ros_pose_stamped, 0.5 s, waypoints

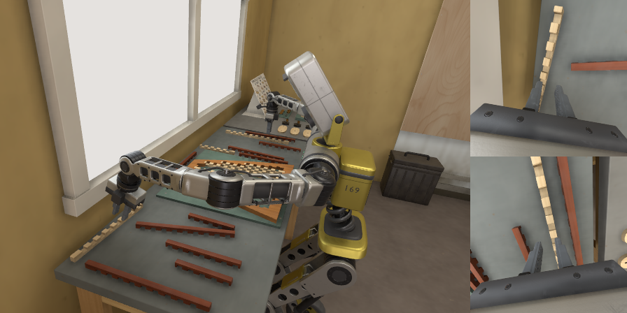R 365 -664 68, 0 0 -100, 1 -100 0, 25. L 623 381 75, 32 -2 -95, -95 5 -32, 25. Base. Camera 73 1024 670, 25 -87 -42, -95 -31 8
right_pose: {position: {x: 0.3653, y: -0.6638, z: 0.0678}, orientation: {x: -1.000, y: -0.007, z: 0.001, w: 0.001}}
right_gripper: {position: 0.0254}
left_pose: {position: {x: 0.6227, y: 0.3806, z: 0.0749}, orientation: {x: -0.678, y: 0.717, z: -0.119, w: 0.111}}
left_gripper: {position: 0.0254}
base: {forward: 0.0000, left: 0.0000, turn_left: 0.000}

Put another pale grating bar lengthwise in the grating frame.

right_pose: {position: {x: 0.3673, y: -0.6752, z: 0.0605}, orientation: {x: -1.000, y: -0.008, z: 0.000, w: -0.003}}
left_pose: {position: {x: 0.6366, y: 0.3786, z: 0.0675}, orientation: {x: -0.676, y: 0.717, z: -0.126, w: 0.119}}
base: {forward: -0.0003, left: 0.0000, turn_left: 0.000}
